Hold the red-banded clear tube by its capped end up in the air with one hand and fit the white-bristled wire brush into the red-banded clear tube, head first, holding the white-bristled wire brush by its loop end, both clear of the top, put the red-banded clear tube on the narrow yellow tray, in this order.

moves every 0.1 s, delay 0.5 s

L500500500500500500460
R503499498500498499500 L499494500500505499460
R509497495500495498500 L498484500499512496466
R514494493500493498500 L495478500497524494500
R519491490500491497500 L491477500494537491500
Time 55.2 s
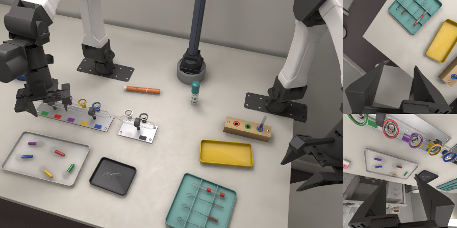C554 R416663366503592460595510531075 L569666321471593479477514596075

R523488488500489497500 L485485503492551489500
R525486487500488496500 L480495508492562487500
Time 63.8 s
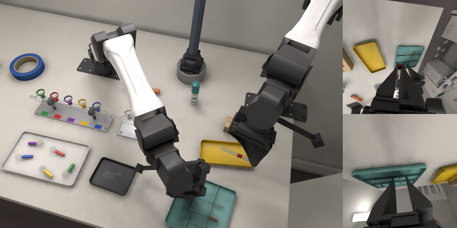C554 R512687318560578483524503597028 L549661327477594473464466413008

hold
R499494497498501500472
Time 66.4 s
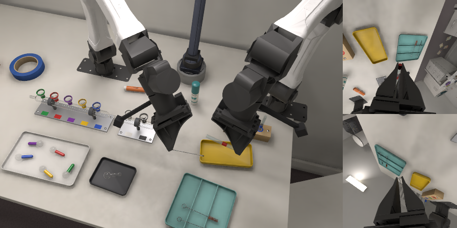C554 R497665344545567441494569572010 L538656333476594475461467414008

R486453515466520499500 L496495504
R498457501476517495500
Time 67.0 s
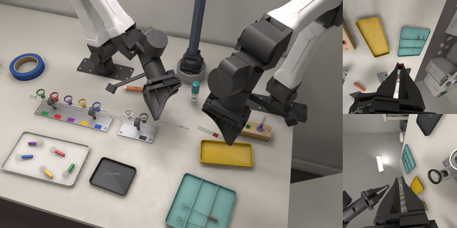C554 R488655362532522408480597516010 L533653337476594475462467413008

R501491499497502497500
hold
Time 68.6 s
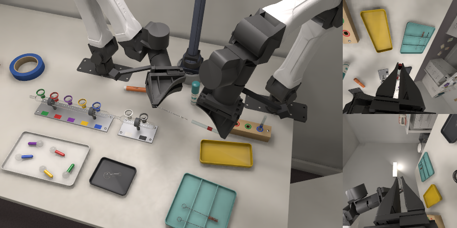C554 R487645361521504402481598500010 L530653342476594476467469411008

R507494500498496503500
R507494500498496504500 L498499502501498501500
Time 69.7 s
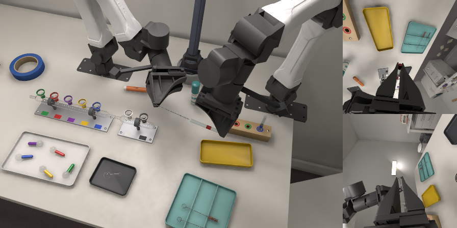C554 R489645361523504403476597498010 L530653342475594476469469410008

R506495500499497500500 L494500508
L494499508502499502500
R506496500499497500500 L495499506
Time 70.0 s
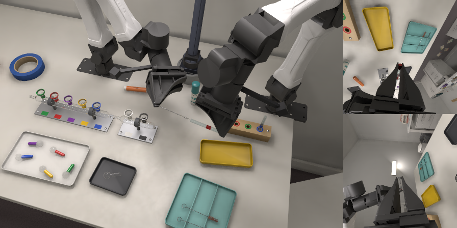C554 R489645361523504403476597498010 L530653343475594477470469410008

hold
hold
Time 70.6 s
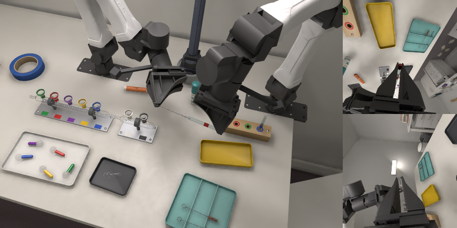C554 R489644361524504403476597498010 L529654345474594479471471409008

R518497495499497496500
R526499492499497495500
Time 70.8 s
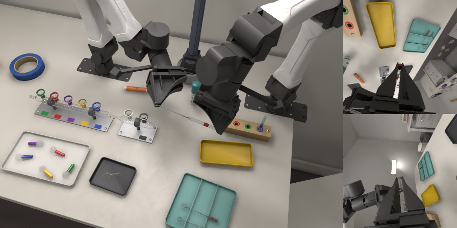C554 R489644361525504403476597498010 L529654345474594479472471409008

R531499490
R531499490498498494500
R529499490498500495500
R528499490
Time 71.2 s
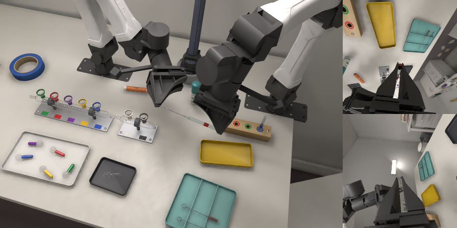C554 R490645361525504403476597498010 L529654345473594479472471408008

R527499490
R526501491500501498500
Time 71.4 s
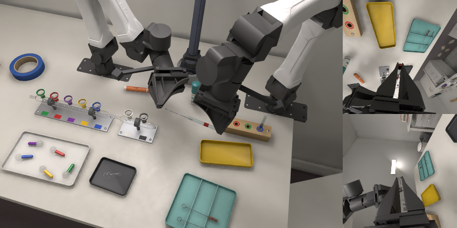C554 R493645360525505403476597498010 L528654345473594479472471408008

R524504492501501500500
R521504493
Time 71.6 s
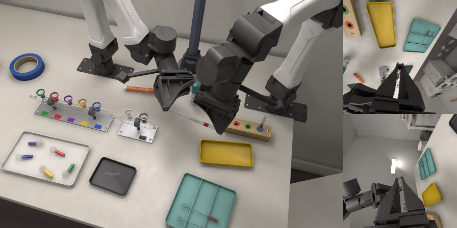C554 R497646358526504403477597498010 L528654345473594479472471408008

R517505495
R511505496
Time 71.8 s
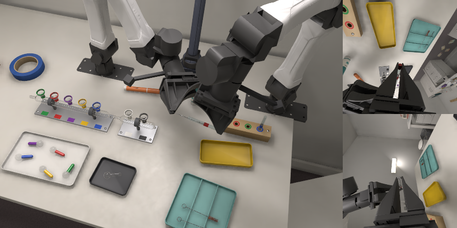C554 R501647357526504404477597498010 L528654345473594479472471408008

hold
hold
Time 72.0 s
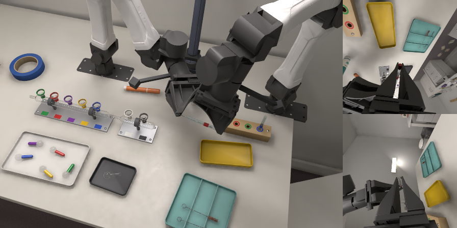C554 R504647355526503404478597497010 L528654345473594479472471408008

hold
hold
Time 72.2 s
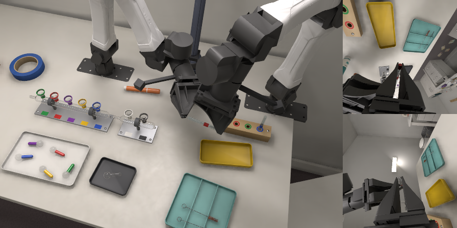C554 R507647354526503404478598497010 L528654345473594479472471408008

R505504499501500501516
hold
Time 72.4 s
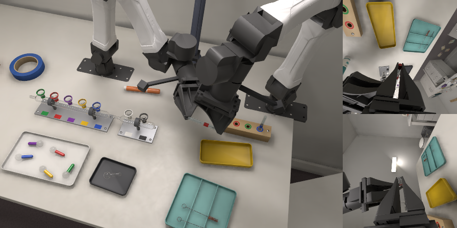C554 R508647354526503403478598498010 L529654345474594478472471408008

hold
R504503500
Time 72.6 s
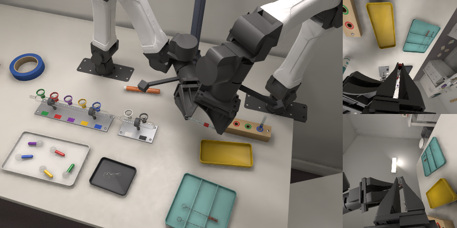C554 R508647354526503403478598498010 L529654345474594478472471408008

hold
hold
R490497504500499498500
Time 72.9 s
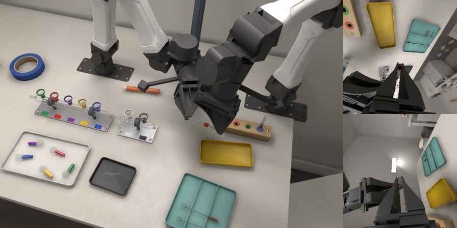C554 R509647354526503403478597498026 L529654345474594478472471408008

R476492508500499497500
R463493513504496501500
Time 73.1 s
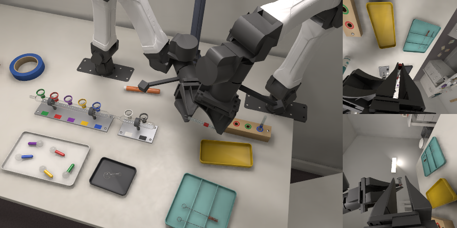C554 R509648354526504403478597498026 L528654345473594479472471408008

R458493517510494507500 L499501502502499500500
R465492514518491512500 L511509504505496497500
R475497512528488517500 L525519506510491492500
R482511513538486521500 L542530510516486488500
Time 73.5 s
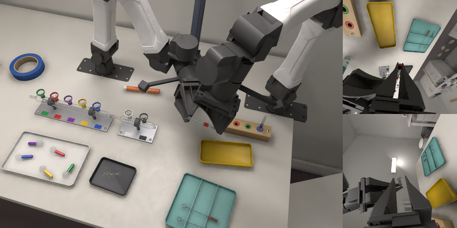C554 R507648354526504403477597498026 L528654345473594479472471408008

R486522514547486524500 L556541514522482485500
R486533517554488525500 L560553517524482484500
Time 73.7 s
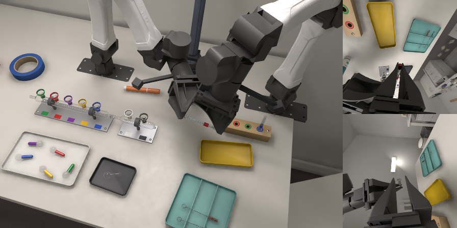C554 R501645357527505404478597499026 L528654345473594479472471408008

R483544521559490525500 L555560517523484487500
R479547526562494523500 L539563515518489491500
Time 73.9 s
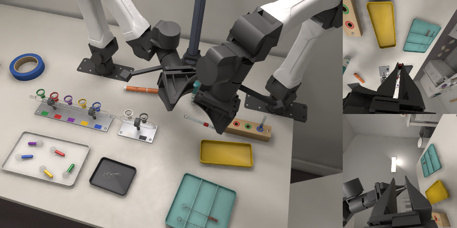C554 R496639358530509405477597502026 L529654344474594479473472408008

R478546530562497520500 L522562511
R478541533558500516500 L505553504
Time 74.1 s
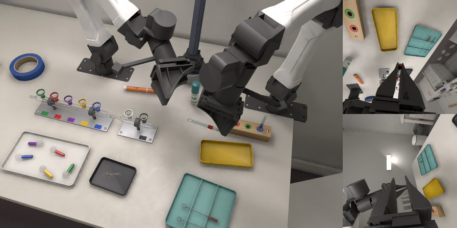C554 R494635358535524409471595514026 L536658345481597484480480404008

R479532534551502512500 L496542497
R482525532539503509500 L492528493
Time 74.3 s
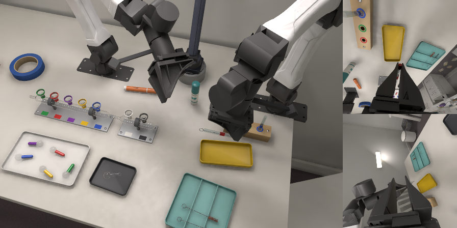C554 R494635357536544418462587530026 L545666346490599493488492401008

R486519528527502506500
R490514522
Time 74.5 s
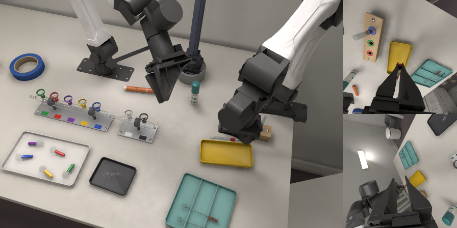C554 R493638357533565432454574549026 L552675350496600503494502400008

hold
L498505499
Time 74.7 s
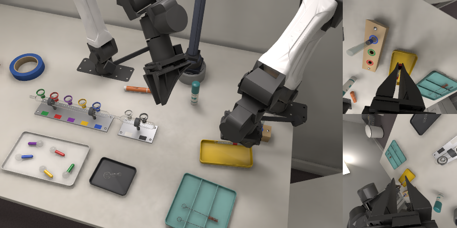C554 R491642359528581448451559564026 L553682351497600505494505400008

hold
hold
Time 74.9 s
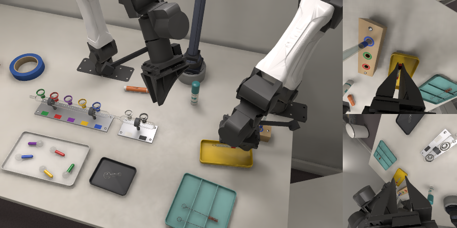C554 R489644362525588460450547573026 L552685350496600504494503400008

hold
hold
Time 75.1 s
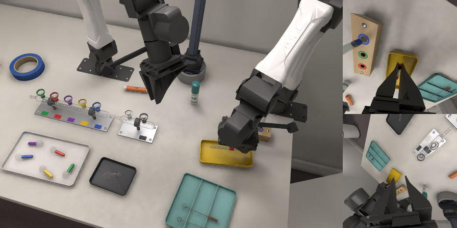C554 R487646365523591465449542575026 L551685349494600502494502400008

L500509501500501501500
L500513501499501502500
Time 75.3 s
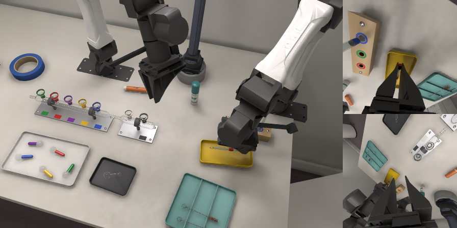C554 R487647366523591467449540576026 L551685349494600502494501400008

L500516501499501503500
L500516500
L498511498
L497507497498500503500
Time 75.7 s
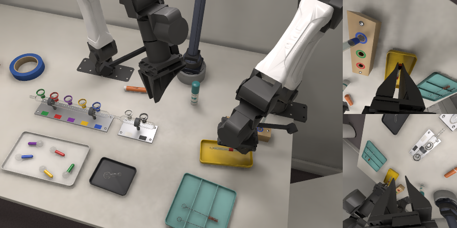C554 R487647366523592467449540576026 L551685349494600502494501400008

hold
hold
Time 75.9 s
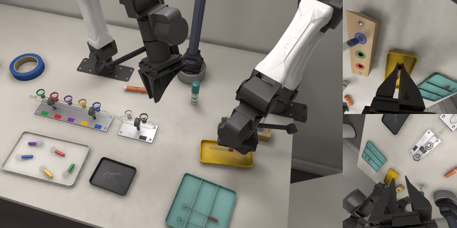C554 R487647366523592467449540576026 L551687349494600502493501400008

hold
hold
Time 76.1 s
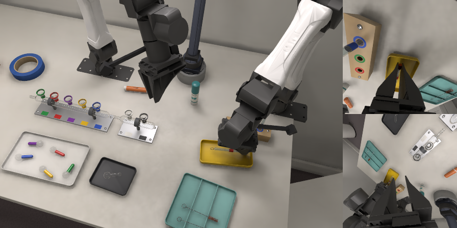C554 R487647366523592467449540576026 L551689350493600502493501400008

hold
hold
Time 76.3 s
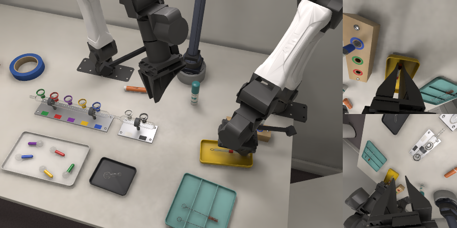C554 R487647366523592467449540576026 L551690349492600501493500400008

L500501500500500501513
L499500500
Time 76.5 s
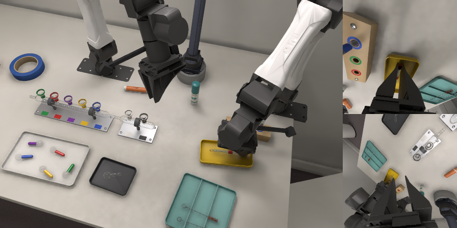C554 R487647366523592467449540576026 L551690349492600500493500400008

hold
hold
hold
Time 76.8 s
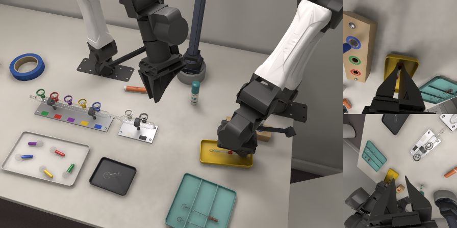C554 R487647366523592467449540576026 L551690349492600500493499400008

hold
L498488498498500501500
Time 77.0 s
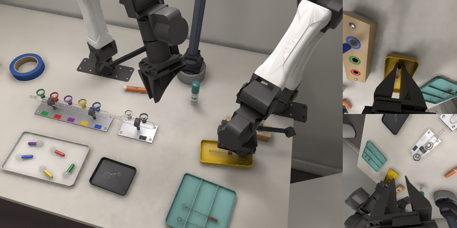C554 R487647366523592467449540576026 L551690349492600500493499400021

L497476496498500502500
L498462495
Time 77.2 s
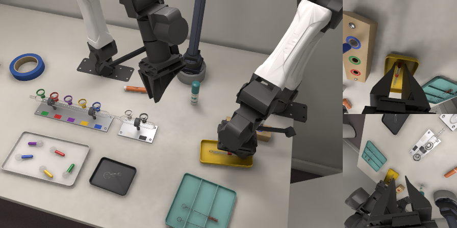C554 R487647366523592467449540576026 L551690349492600500493499400021

L498449494497500503500
L501441498
L505438504
L509441508503501499500
L510448510
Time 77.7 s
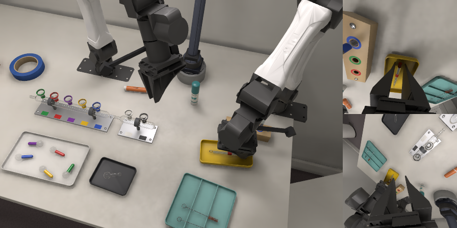C554 R487647366523592467449540576026 L551688349492600500493499400021

L510463510
L510478511
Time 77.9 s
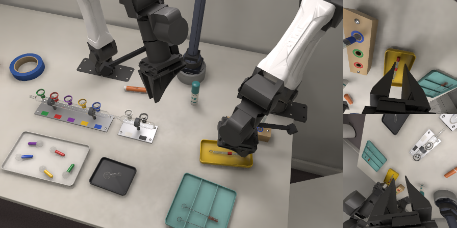C554 R487647366523592467449540576026 L549681346489599497494496400021

hold
hold
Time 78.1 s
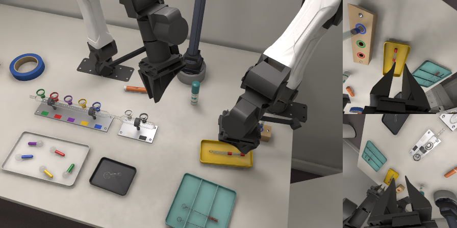C554 R487647366523592467449540576026 L548672346487599495494494400021

hold
hold
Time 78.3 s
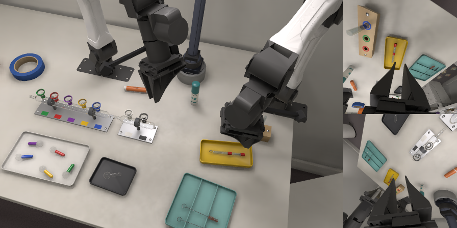C554 R487647366523592467449540576026 L549665345487599494494494400021

hold
hold
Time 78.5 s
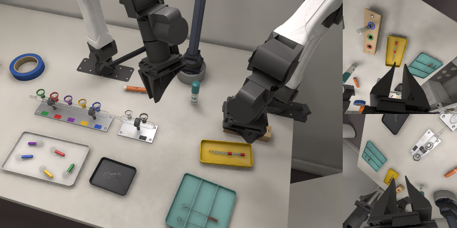C554 R487647366523592467449540576026 L550662347488599496494496400021

hold
hold
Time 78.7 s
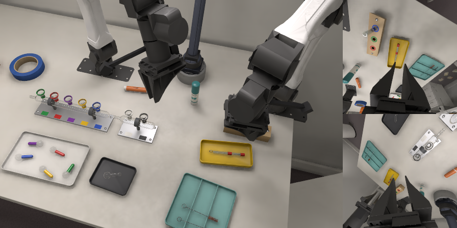C554 R487647366523592467449540576026 L551662348490599498493498400021

hold
hold
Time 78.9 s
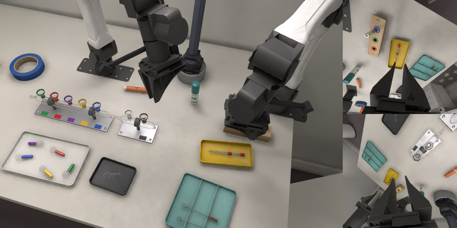C554 R487647366523592467449540576026 L551662348490600499493498400021

hold
hold
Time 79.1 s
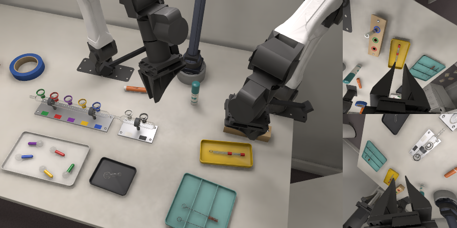C554 R487647366523592467449540576026 L551662348490600499493498400021

hold
hold
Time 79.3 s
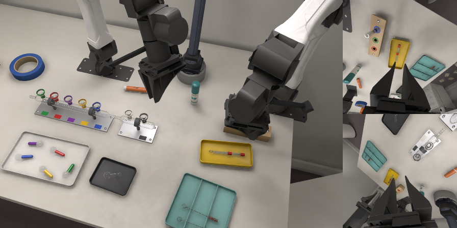C554 R487647366523592467449540576026 L551662348490600499493498400021

hold
hold
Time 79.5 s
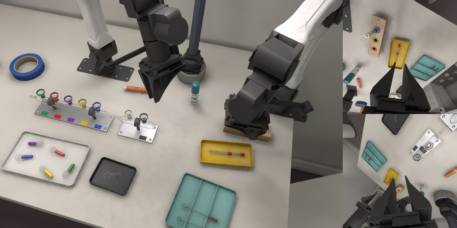C554 R487647366523592467449540576026 L551662348490600499493498400021

done
